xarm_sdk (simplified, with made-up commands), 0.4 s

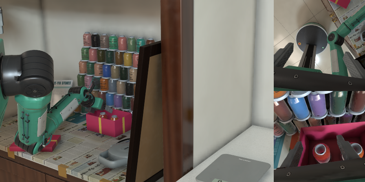R 782 -474 94, 63 -52 -58, -64 -77 0, 75. L 421 -51 543, 0 0 -100, 0 -100 0, 110. Camera -1233 -388 775, 95 -12 -28, -13 -99 -3
right.set_servo_cartesian([781.9, -473.6, 94.1, -179.8, -54.6, -39.9])
right.set_gripper_position(577)
left.set_servo_cartesian([421.5, -51.5, 542.6, -180.0, 0.2, 0.1])
left.set_gripper_position(850)

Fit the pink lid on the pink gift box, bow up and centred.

right.set_servo_cartesian([776.3, -484.7, 149.1, -186.1, -63.5, -21.9])
right.set_gripper_position(763)
left.set_servo_cartesian([421.3, -50.7, 542.7, -180.0, 0.1, 0.1])
